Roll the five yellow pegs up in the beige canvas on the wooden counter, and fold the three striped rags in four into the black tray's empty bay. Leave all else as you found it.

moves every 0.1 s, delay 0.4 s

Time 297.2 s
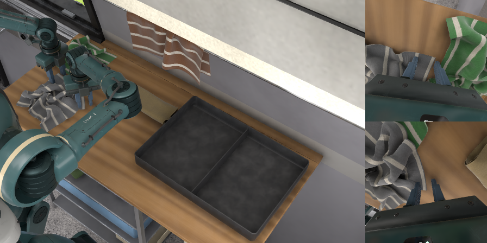C551 R420823531495600499595506530027e464750472 L391824563498600497561504579041e323741556

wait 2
R500500500
R500497500
R499497500
R498497500499501500505
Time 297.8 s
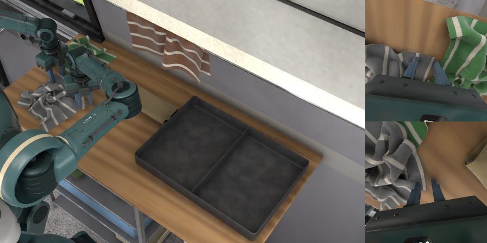C551 R420823531494600499595506530027e464750472 L391824563498600497561504579039e323741556

R495498500
R493499499500500500503
R493501499
R496501500
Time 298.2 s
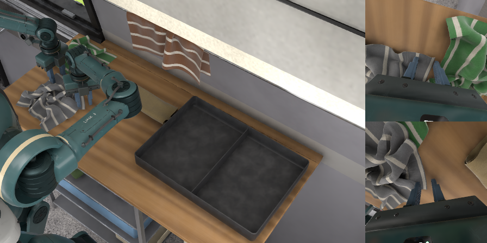C551 R419822531495600498595506530027e464750472 L391824563498600497561504579038e323741556

R498502500
R500503500
hold
hold
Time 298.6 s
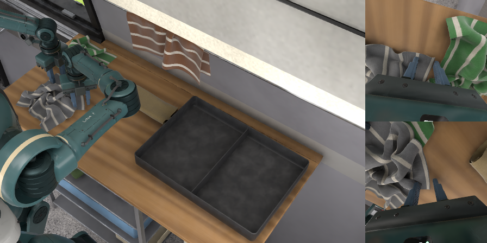C551 R417821531495600498595506530034e463750473 L391824563498600497561504579038e323741556

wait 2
R500501501
R500502501
R500503500
R500504500
R500504500
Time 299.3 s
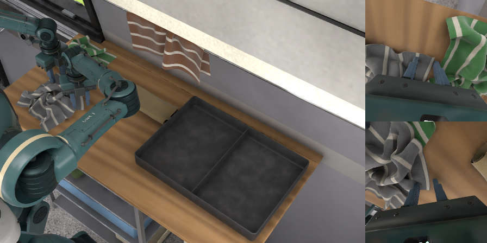C551 R417822531495600498595506530034e463750473 L391824563498600497561504579038e323741556

R500504500
hold
hold
R500499500
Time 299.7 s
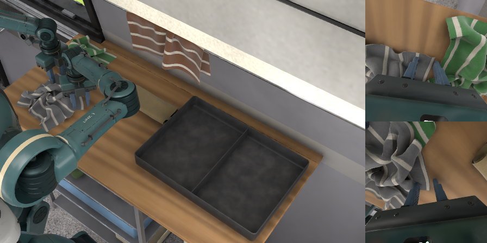C551 R416823531494600498595506530034e463751473 L391824563498600497561504579039e323741556

R501495500500499500497
R501495502500497500500
R500498503500496500500
R500500505500496501500
R501500505499495501497
R501500505499495500500
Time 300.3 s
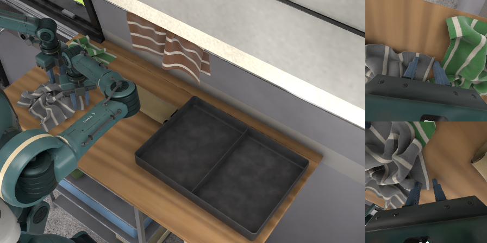C551 R417821531494600498595506531031e463750473 L391824563498600497561504579038e323741556

R500501504500495500500
R500503502
R500504500500499500500
R500503500500499500500
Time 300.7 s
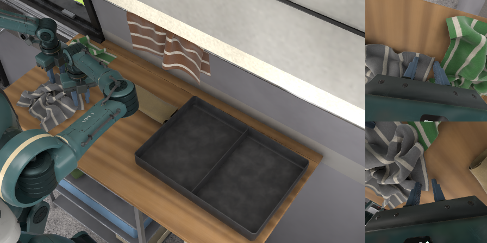C551 R417821532494600497592507538028e462750474 L391824563498600497561504579038e323741556

hold
hold
hold
R500502500
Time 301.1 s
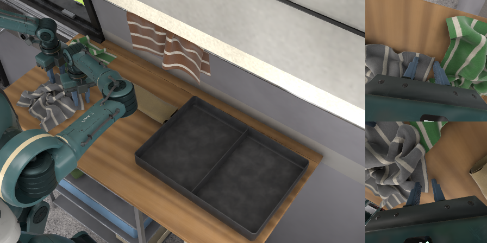C551 R417822533494600497591507541028e461751474 L391824563498600497561504579038e323741556

R500503500
R500504500
R500504501
hold
R500504500
hold
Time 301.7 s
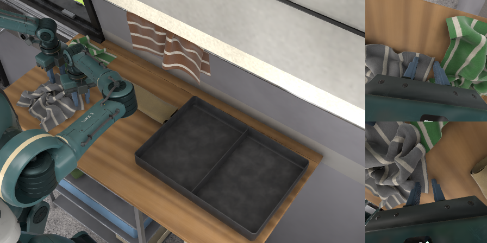C551 R417823533494600497591507542028e461752474 L391824563498600497561504579038e323741556

hold
R500504500500500500494 L499504500500500500490
L499504499500500500490
L499503499499500500490
R501503501
L500503501500500500500
hold
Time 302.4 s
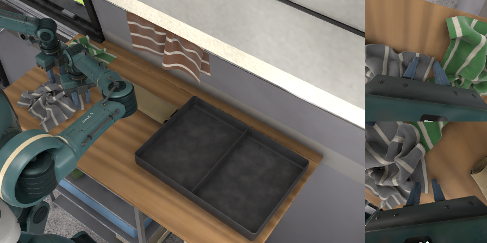C551 R417823533494600497591507542028e461752474 L391824563498600497561503579039e323741556

R500504500500500500492 L500504501500500500492
hold
hold
hold
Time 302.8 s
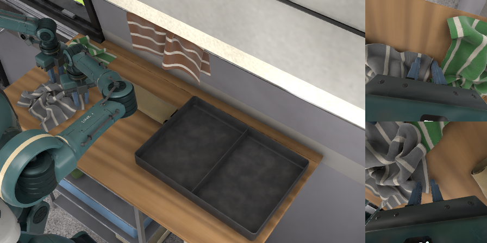C551 R416823533493600497591507542023e461752474 L391824562498600497561504579029e323741556

R501504500500500499495 L499503500501500500492
hold
R500503500 L500504501
hold
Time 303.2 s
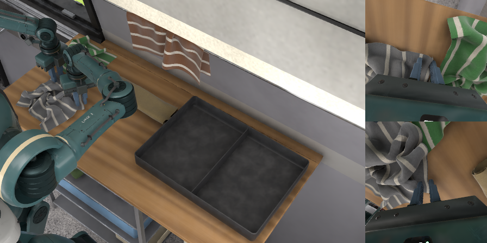C551 R416823533493600497591508542015e461752474 L391824562498600496561504579021e323741556

R500504500500500500496 L499504501500500500493
L499504500500500500493
R499504500 L499504500
hold
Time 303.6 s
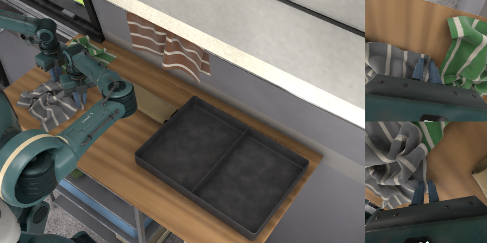C551 R416823533493600497591507542011e461752474 L391824562497600497561504579014e323741556

hold
R499503500 L498504499
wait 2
R499504499
hold
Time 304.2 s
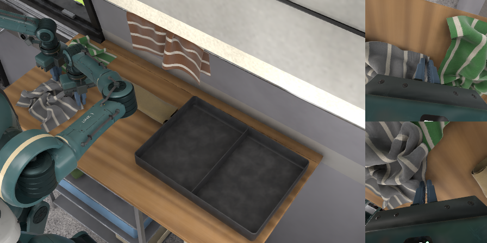C551 R416822533493600497591507542006e461752474 L391824562498600498561503579008e323741556

R499503500
hold
hold
hold
R500504499
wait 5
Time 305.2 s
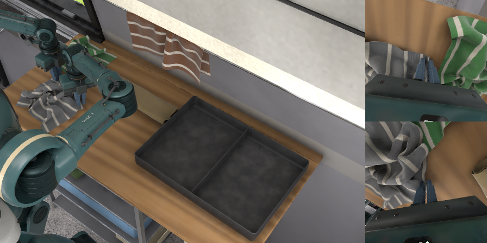C551 R416822533493600497591507542006e461752474 L391824562498600498561503579008e323741556

R499503500
hold
hold
R500504499
hold
hold
hold
hold
hold
R500503500
hold
hold
R500504499
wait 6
R500503500
hold
R499504500500500500495
hold
hold
R500504499
R500503499
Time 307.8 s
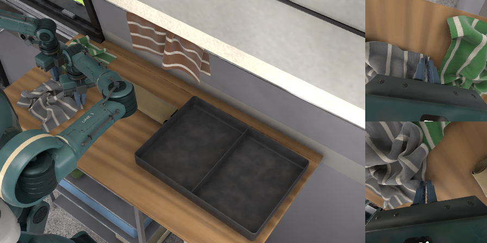C551 R416822533493600497591507542006e461752474 L391824562498600498561503579008e323741556

hold
R500504500
hold
R500503500
hold
R500504500
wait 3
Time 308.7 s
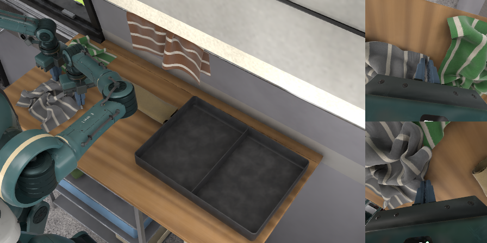C551 R416822533493600497591507541002e461752474 L391824562498600498561503579008e323741556

hold
R500501500 L498502500
R500500500499500499500 L498500500499500501500
R500500500
L499501500499499500500
L500501500
L500501500500500500500
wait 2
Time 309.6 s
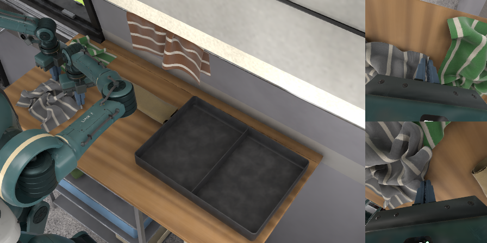C551 R416822533494600496591507541002e461752474 L391823562497600497561504579006e323741556

L499500500
R500500500
hold
hold
L500500501
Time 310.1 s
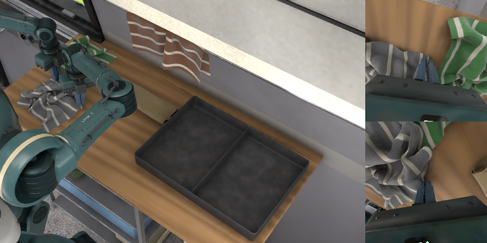C551 R416822533494600496591507541002e461752474 L391823562497600497561504579006e323741556

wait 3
L500501500500500500497
hold
hold
L500501500500500500504
hold
